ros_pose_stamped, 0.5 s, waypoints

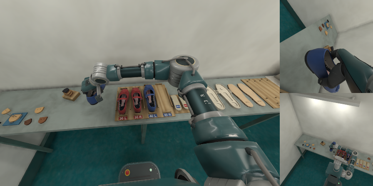R 523 232 181, 41 1 -91, -2 100 0, 60, tips 16 9 124, 24 83 125, 6 85 125, -10 43 56, -22 42 51. Base. Head -5 50. Camera 131 -7 613, 64 -6 -77, -9 -100 0
pose: {position: {x: 0.5226, y: 0.2317, z: 0.1811}, orientation: {x: -0.008, y: 0.977, z: 0.004, w: 0.212}}
gripper: {position: 0.0602}
thumb: {thumb_x: 0.0157, thumb_y: 0.0091, thumb_z: 0.1245}
index: {index_x: 0.0236, index_y: 0.0833, index_z: 0.1253}
middle: {middle_x: 0.0058, middle_y: 0.0854, middle_z: 0.1253}
ring: {ring_x: -0.0099, ring_y: 0.0432, ring_z: 0.0558}
little: {little_x: -0.0220, little_y: 0.0418, little_z: 0.0507}
base: {forward: 0.0000, left: 0.0000, turn_left: 0.000}
head: {pan: -0.087, tilt: 0.873}

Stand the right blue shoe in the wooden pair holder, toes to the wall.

pose: {position: {x: 0.5238, y: 0.1312, z: 0.1811}, orientation: {x: -0.008, y: 0.977, z: 0.004, w: 0.213}}
gripper: {position: 0.0455}
thumb: {thumb_x: 0.0167, thumb_y: 0.0531, thumb_z: 0.1125}
index: {index_x: 0.0218, index_y: 0.0598, index_z: 0.1213}
middle: {middle_x: 0.0054, middle_y: 0.0625, middle_z: 0.1199}
ring: {ring_x: -0.0100, ring_y: 0.0426, ring_z: 0.0560}
little: {little_x: -0.0213, little_y: 0.0410, little_z: 0.0514}
base: {forward: -0.0001, left: -0.0003, turn_left: 0.000}
head: {pan: -0.089, tilt: 0.874}
